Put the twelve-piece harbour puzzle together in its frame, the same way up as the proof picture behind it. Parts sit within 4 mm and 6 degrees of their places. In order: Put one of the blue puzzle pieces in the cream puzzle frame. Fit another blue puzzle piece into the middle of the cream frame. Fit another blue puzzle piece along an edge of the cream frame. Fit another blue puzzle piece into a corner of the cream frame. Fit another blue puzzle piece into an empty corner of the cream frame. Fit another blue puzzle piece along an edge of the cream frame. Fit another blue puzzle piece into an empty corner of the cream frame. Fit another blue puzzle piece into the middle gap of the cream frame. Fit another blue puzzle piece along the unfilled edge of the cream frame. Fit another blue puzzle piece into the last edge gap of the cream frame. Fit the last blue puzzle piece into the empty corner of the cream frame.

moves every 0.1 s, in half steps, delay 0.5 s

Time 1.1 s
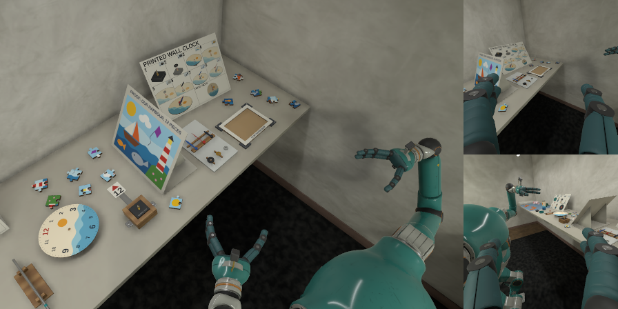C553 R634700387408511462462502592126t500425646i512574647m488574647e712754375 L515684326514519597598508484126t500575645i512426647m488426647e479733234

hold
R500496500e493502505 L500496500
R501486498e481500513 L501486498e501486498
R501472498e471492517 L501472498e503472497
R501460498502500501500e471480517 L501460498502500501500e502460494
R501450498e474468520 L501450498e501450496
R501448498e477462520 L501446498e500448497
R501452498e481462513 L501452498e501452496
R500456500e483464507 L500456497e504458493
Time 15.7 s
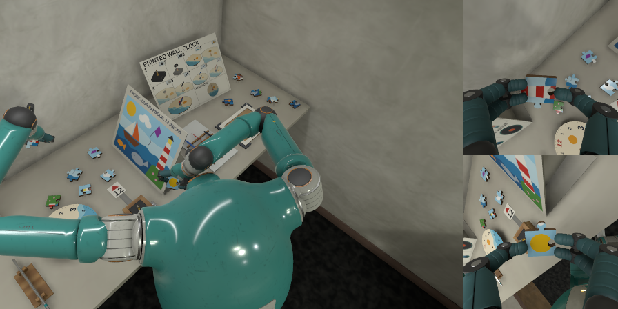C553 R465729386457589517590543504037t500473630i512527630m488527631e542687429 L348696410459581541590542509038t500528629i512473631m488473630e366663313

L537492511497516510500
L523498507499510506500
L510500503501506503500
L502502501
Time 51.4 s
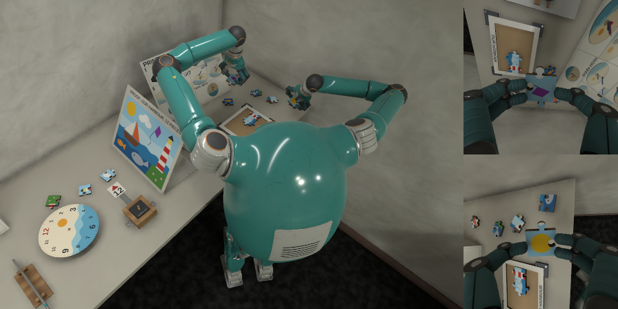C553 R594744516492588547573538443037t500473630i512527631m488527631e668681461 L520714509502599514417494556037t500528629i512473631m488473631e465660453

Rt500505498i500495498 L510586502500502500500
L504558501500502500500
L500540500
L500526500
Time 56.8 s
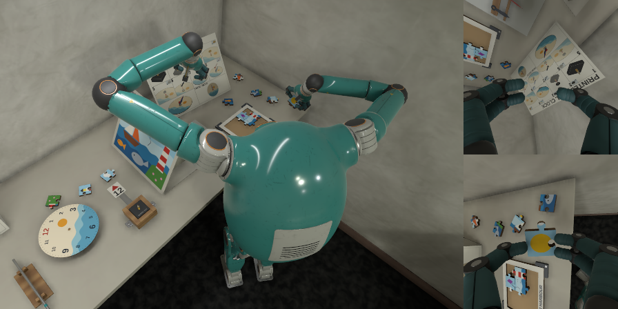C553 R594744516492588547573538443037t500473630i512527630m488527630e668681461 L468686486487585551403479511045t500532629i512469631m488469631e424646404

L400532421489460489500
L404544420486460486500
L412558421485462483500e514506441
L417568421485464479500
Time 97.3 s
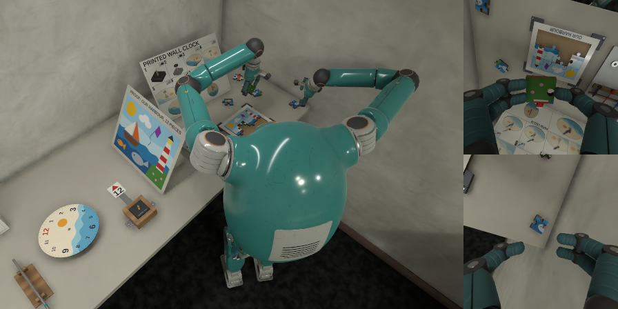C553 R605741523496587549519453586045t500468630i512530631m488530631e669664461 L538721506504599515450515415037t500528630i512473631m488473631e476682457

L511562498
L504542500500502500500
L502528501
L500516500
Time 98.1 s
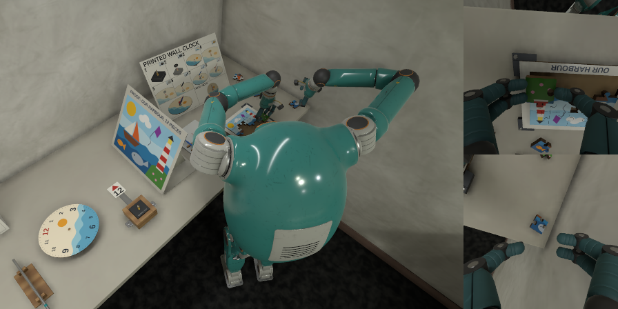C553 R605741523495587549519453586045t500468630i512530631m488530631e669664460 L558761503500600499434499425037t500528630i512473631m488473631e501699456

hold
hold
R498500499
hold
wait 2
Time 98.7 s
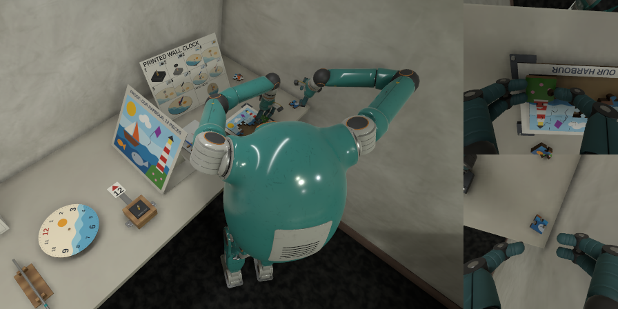C553 R604741523495587549520453586045t500468630i512530631m488530631e669664460 L558763503500600500434500425037t500528630i512473631m488473631e500699456

L499504497501500498500
L497508497
L496510499
L498508499
L500506500
L500504500
L500504500
hold
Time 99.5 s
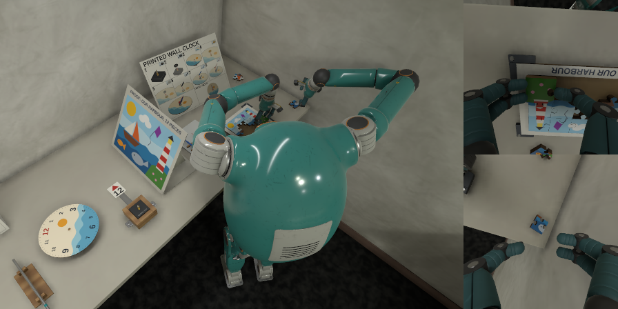C553 R604741523495587549519453586045t500468630i512530631m488530631e669664461 L557764502500600500434500425037t500528630i512473631m488473631e499701455

hold
hold
L498498499
L497500501
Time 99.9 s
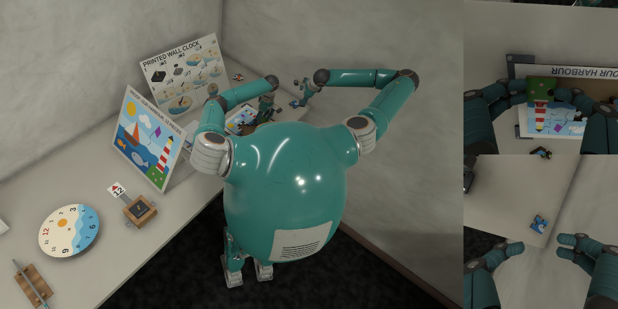C553 R604741523495587549519453586045t500468630i512530631m488530631e669664461 L557765502500600500434500425037t500528630i512473631m488473631e499701455

L497506501
L500510500
hold
L502502501t500496498i500504499
Lt500498500i500501500m500501500
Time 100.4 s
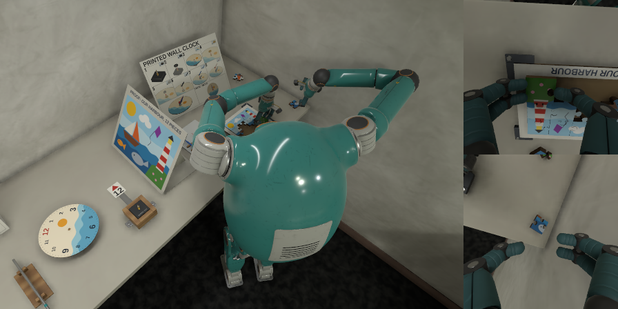C553 R604741523495587549519453586045t500468630i512530631m488530631e669664461 L557765502500600500434500425037t500528630i512473631m488473631e499701455

L502498501t500501500i500499500m500499500
L500496500t500502500i500498500m500498500
L500494500t500504500i500496500m500496500
L500486500
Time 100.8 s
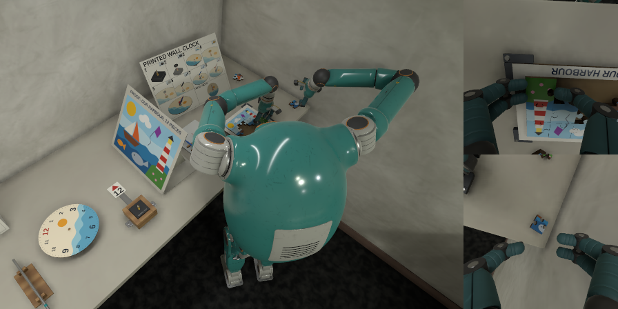C553 R604741523495587549519453586045t500468630i512530631m488530631e669664461 L557767503500600500434500425037t500528630i512473631m488473631e499702455

L498476499
L494456500503500499500
L487432501506502500500
L476404501509502499500
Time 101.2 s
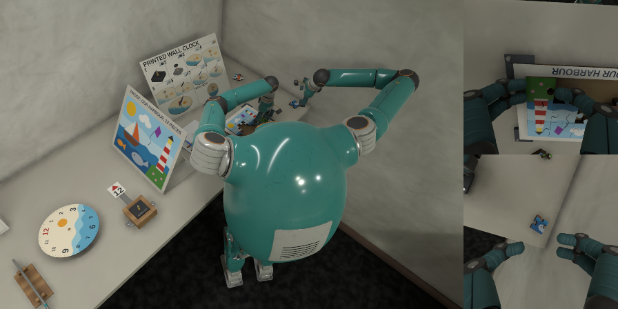C553 R604741523495587549519453586045t500468630i512530631m488530631e669664461 L557766503500600500434500425040t500529630i512472631m488472631e500702455

L468382500511504498500
L457374501516504498500
L451374498520506499500e433440502
L446376494520506499500e432438498
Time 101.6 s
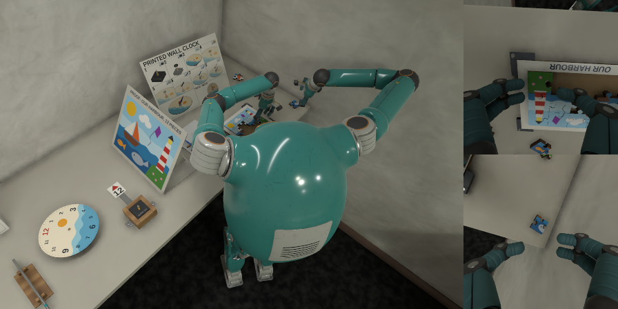C553 R604741523495587549519453586045t500468630i512530631m488530631e669664461 L556756503501600502434502425045t500531630i512469631m488469631e496698456

L443376491522506498500e435440492
L442382484524506499500e427428485
L440382477524508499500e423422477
L437388463526508499500e421436465
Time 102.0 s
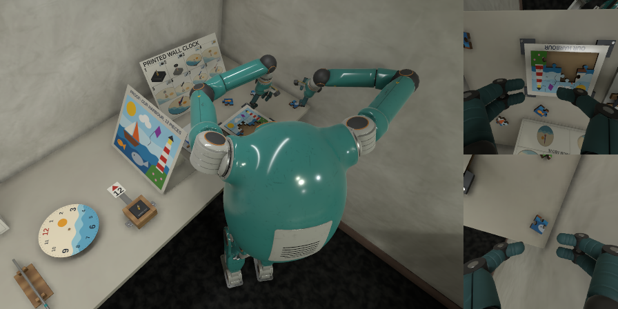C553 R604741523495587549519453586045t500468630i512530631m488530631e669664461 L547730503503599515431512428045t500531630i512469631m488469631e482686458

L431396450530508501500e414438452
L427416433532508500500e403440435
L430440421532510500500e404460427
L443464426528508500500
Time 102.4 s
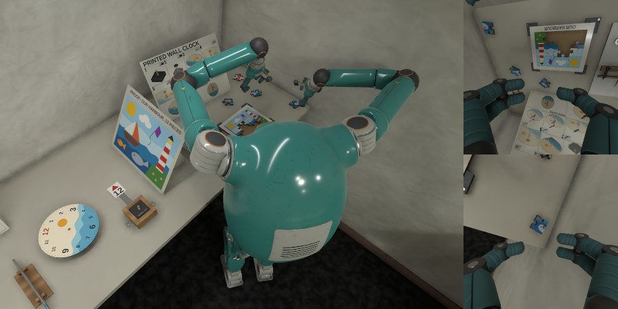C553 R604742523495587549519453586045t500468630i512530631m488530631e669664461 L534703500505595532428526435045t500531630i512469631m488469631e466671454

L456486442521506502500
L470498461515504501500
L482502474508502501500
L492500486
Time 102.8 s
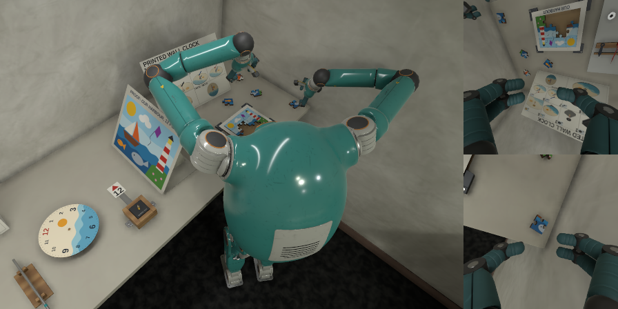C553 R604742523495587549519453586045t500468630i512530631m488530631e669664461 L519684487508584554424541449045t500531630i512469631m488469631e446660441

L498500495500500500500
hold
hold
hold
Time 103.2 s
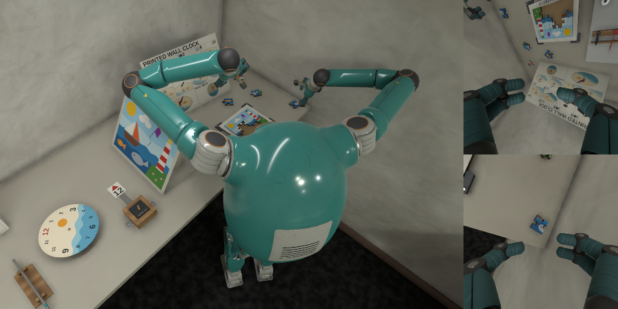C553 R604741523495587549519453586045t500468630i512530631m488530631e669664461 L513682478510577564423546456045t500531630i512469631m488469631e437660432

hold
L499502502
hold
L499500502
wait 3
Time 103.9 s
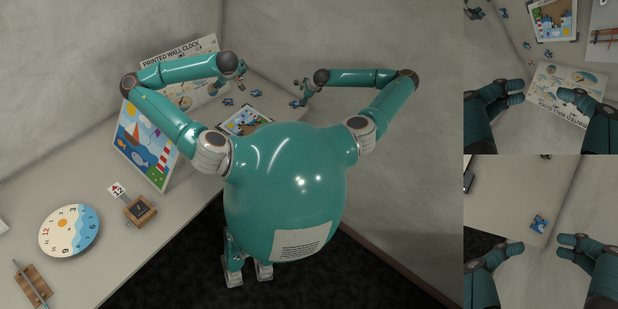C553 R604741523495587549519453586045t500468630i512530631m488530631e669664461 L512681477510576564423546457045t500531630i512469631m488469631e436660431

B500499505
B501499515
B501499526
B501499536
B501499546
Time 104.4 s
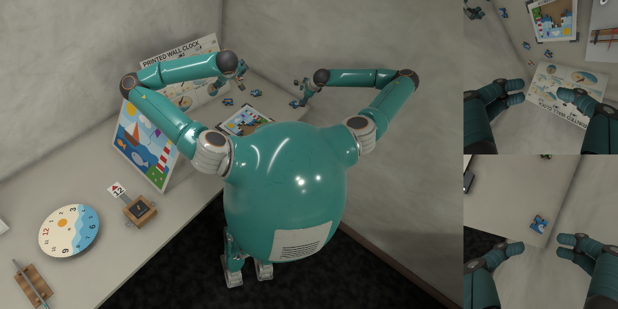C553 R604741523495587549519453586045t500468630i512530631m488530631e669664461 L512682477510576564423546457045t500531630i512469631m488469631e436660431

B501498555
B501498562
B501498568
B502497573
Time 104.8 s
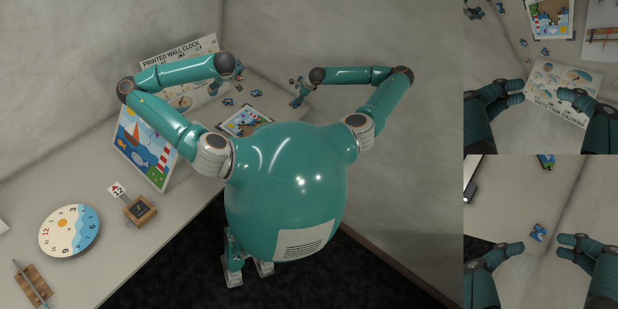C553 R595741527492587548513453587045t500468630i512530631m488530631e663664469 L506682474505576565426546451045t500531630i512469631m488469631e433660422

B502497577
B502497579
B502498579
B502498578
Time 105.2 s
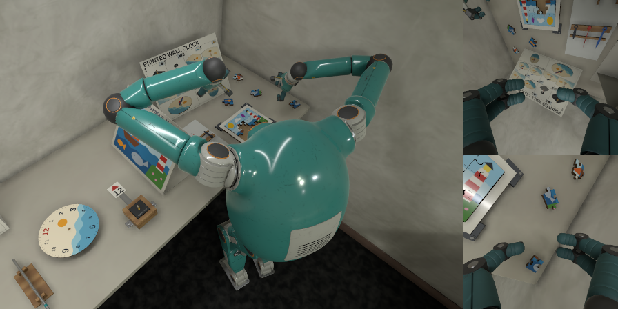C553 R568741532483587546497453588045t500468630i512530631m488530631e646664487 L490682464493576565436546439045t500531630i512469631m488469631e428660399

B501498576
B501497572
B501497567
B502498560
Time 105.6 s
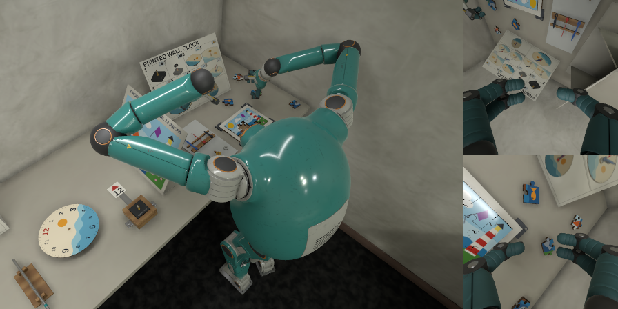C553 R534741531473587541476453585045t500468630i512530631m488530631e620664507 L474682447478576561452546425045t500531630i512469631m488469631e429660370

B502499552
B501499544
B500499534
B500499524
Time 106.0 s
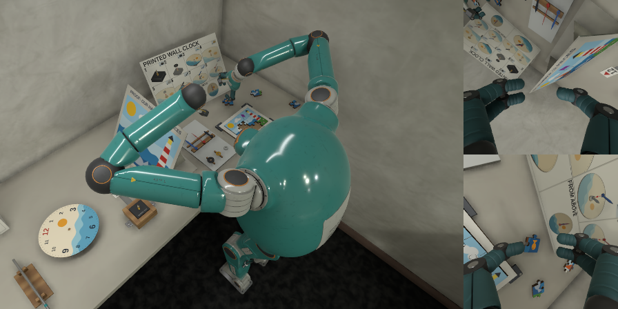C553 R502741523465587534458453578045t500468630i512530631m488530631e592664518 L463682428465576555470546417045t500531630i512469631m488469631e436660343

B500499513
hold
hold
hold
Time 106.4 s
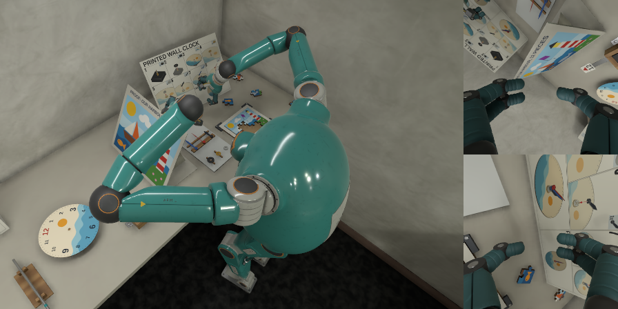C553 R485741516461587529449453572045t500468630i512530631m488530631e576664522 L458682416459576550481546414045t500531630i512469631m488469631e441660330

hold
hold
R522500516496508499500
R547500533489516498500
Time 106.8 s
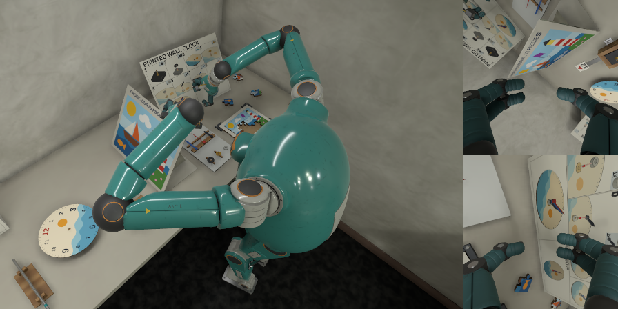C553 R481741513460587528446453570045t500468630i512530631m488530631e570664523 L457682413457576549484546413045t500531630i512469631m488469631e444660324

R572502550484524497500
R590504565484530497500
R596510577484536497500
R595518586486540496500
R588524592489542498500
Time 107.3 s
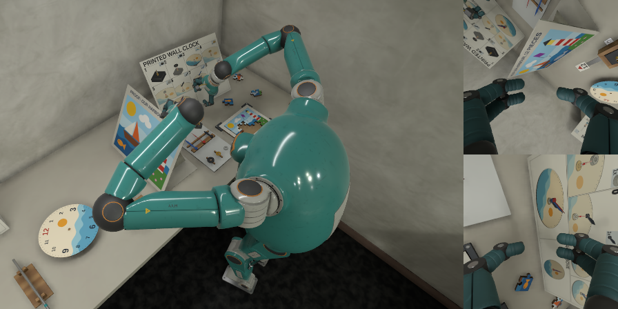C553 R483741515461588528448454572045t500468630i512530631m488530631e572664523 L457682413457576549484546413045t500531630i512469631m488469631e444660325

R580528598490542497500
R568534606490542497500
R555538612488542496500e491508503
R542540612484540495500
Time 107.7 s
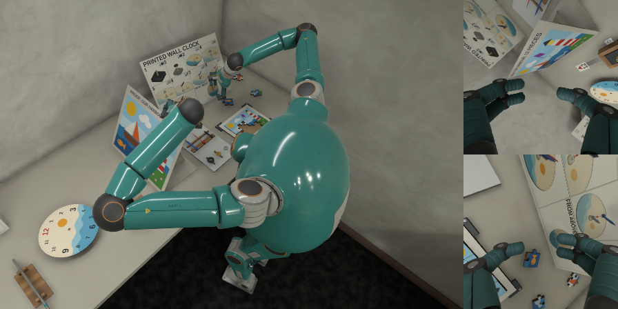C553 R504743530469592525468465588045t500468630i512530631m488530631e592659522 L457682413457576549484546413045t500531630i512469631m488469631e444660325

R532536612481538494500
R525536593480532490500
R513524569480522492500
R509520556482518491500
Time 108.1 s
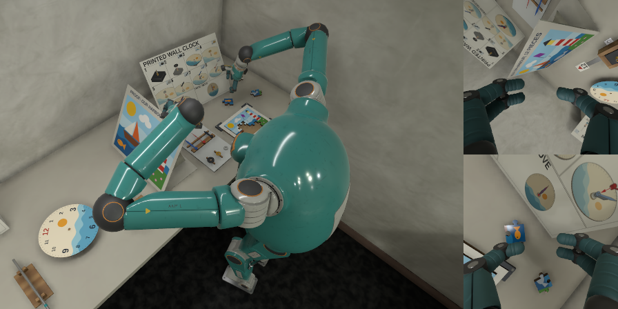C553 R519749549478594526493472596045t500468630i512530631m488530631e597659521 L457682413457576549484546413045t500531630i512469631m488469631e444660325

R510520554484516491500
R507518546487514492500
R506516536489512493500
R506518530494510494500
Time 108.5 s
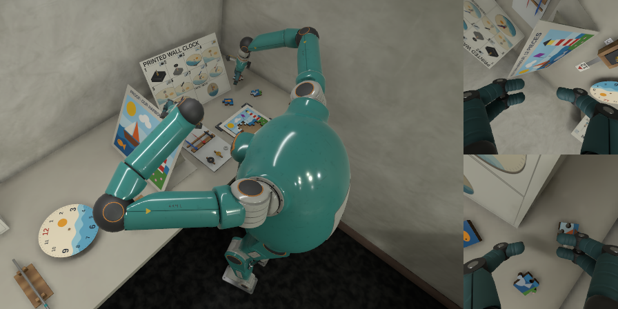C553 R527758573491599515521488597045t500468630i512531631m488530631e585668524 L457682413457576548484546413045t500531630i512469631m488469631e444660324

R505514520496506495500e440542486
Re470518493
hold
hold
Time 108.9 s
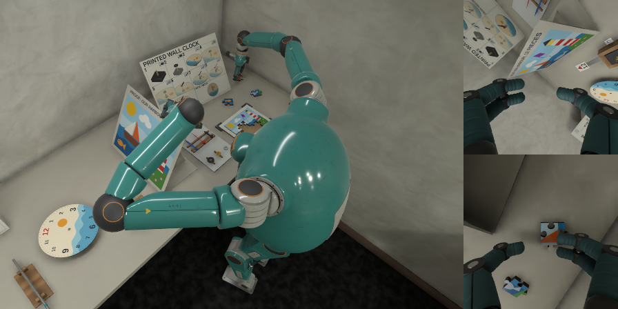C553 R529762583497600503531498595045t500468630i512531631m488530631e569680523 L457682413457576548484546413045t500531630i512469631m488469631e444660324

hold
hold
R505510503502500499500
R510520503504500499500
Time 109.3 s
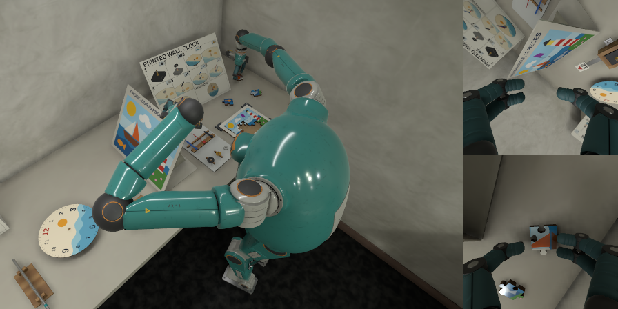C553 R529764586500600499534501594045t500468630i512531631m488530631e561685521 L457682413457576548484546413045t500531630i512469631m488469631e444660325

R508524504504500499500
R503520501t500502500i500496500m500496500
R498512501t500503500i500495500m500495500
R500506500t500504500i500495500m500495500
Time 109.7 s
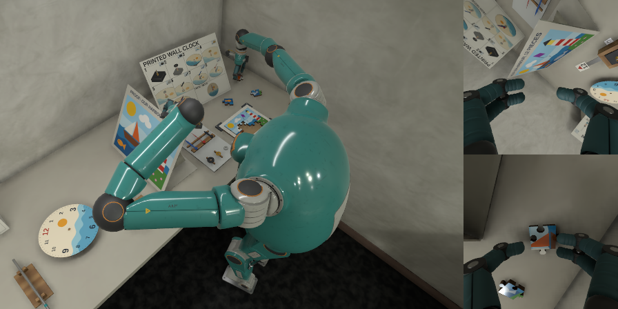C553 R529764586500600500534500594045t500468630i512531631m488530631e561685521 L457682413457576549484546413045t500531630i512469631m488469631e444660325

Rt500501499i500500501m500500499
Rt500503499i500500499m500499499
R501502502t500503499i500499500m500499499
R501498502
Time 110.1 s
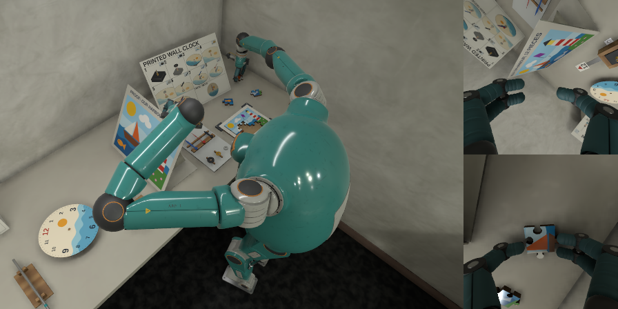C553 R531768586501600502534498594044t500468630i512530630m488530631e561688521 L457682413457576549484546413045t500531630i512469631m488469631e444660325

R500486500t500504499i500498500m500497499
R499474498i500497499
R499468492505506503500t500505498i500496499m500496499
R501468483508510506500t500506498m500495499
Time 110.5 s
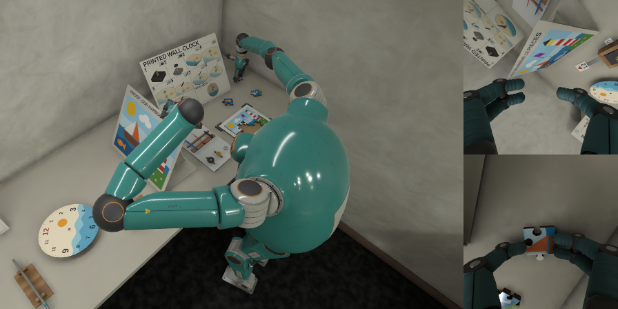C553 R530769586501600502534498594038t500471629i512526630m488526630e560688520 L457682413457576549484546413045t500531630i512469631m488469631e444660325

R504466475511512507500
R502466474511512507500
R500466475508512506500
R499470471509516508500
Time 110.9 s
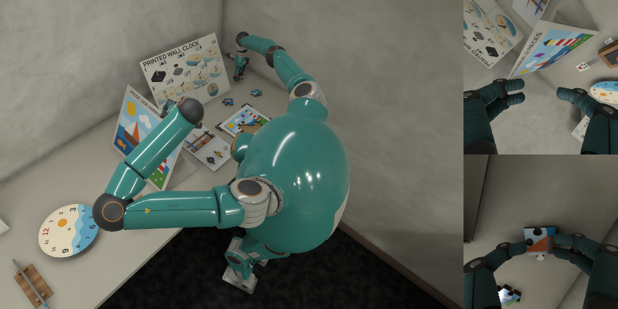C553 R530766586501600502534498594037t500472629i512526630m488526630e563685521 L457682413457576549484546413045t500531630i512469631m488469631e444660325

R501474453510526511500
R504476431512536517500
R504478418513544519500
R502488406508550523500
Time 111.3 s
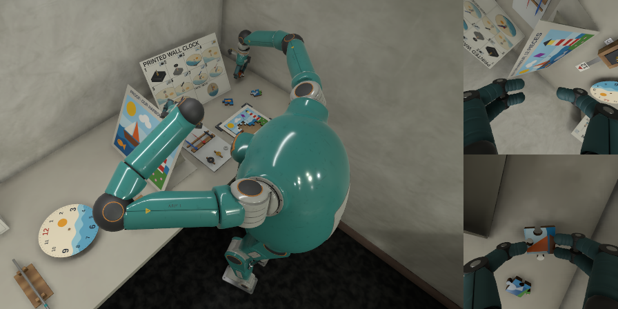C553 R531759582497599510542492590037t500472630i512526630m488526631e578672524 L457681413457576549484546413045t500531630i512469631m488469631e444660325

R501498398502554525500
R503504391498558524500
R504502380489566525500
R503500372481572524500
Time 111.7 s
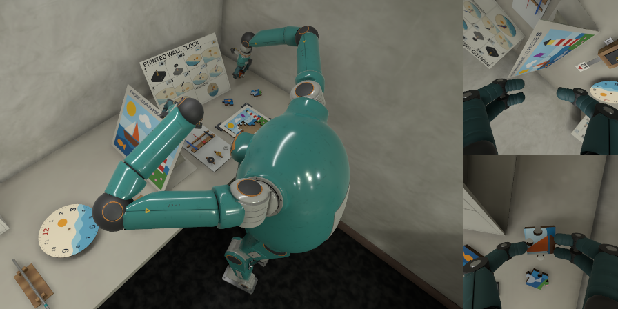C553 R532752571491597522563488577037t500472630i512526630m488526631e595660521 L457682413457576549484546413045t500531630i512469631m488469631e444660325

R504500368469576515500
R503502366458578506500
R501502367454580496500
R501508371461578490500e458508514
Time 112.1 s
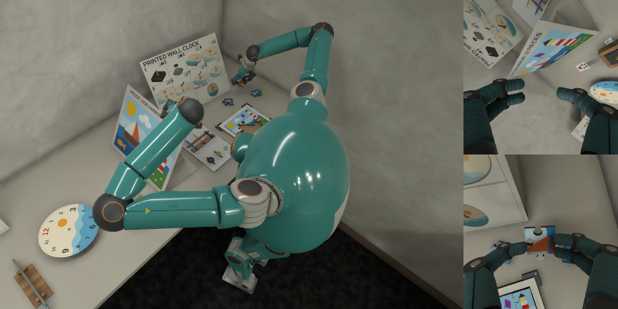C553 R532751552486594530587497550037t500472630i512526630m488526631e602656519 L457682413457576549484546413045t500531630i512469631m488469631e444660325

R502524381471572491500 Le500500500
R502538400484560495500
R505558427490544495500
R498548456496528499500
